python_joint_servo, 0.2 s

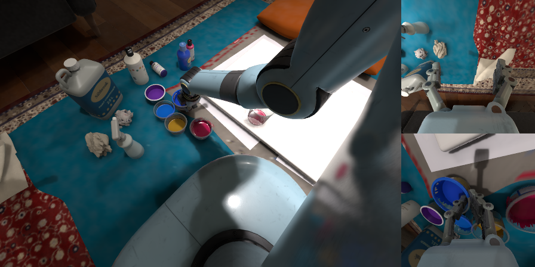R joints 27 5 56 -1 -37 -74, 475 -305 49, 30 -8 -95, -92 24 -31, 3. L joints 40 0 99 0 -114 0, 538 242 344, -5 0 -100, 0 100 0, 104. Torso joints 13. Head -46 65. Camera 144 -43 666, 29 -30 -91, -72 -70 0
right.servo_j([0.466, 0.081, 0.973, -0.011, -0.654, -1.294])
right.gripper.move(0.003)
left.servo_j([0.699, -0.001, 1.721, -0.006, -1.989, -0.002])
left.gripper.move(0.104)
torso.move(0.013)
head.move(-0.801, 1.139)

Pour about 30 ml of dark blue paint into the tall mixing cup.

right.servo_j([0.461, 0.082, 0.987, -0.012, -0.666, -1.294])
right.gripper.move(0.000)
head.move(-0.802, 1.139)
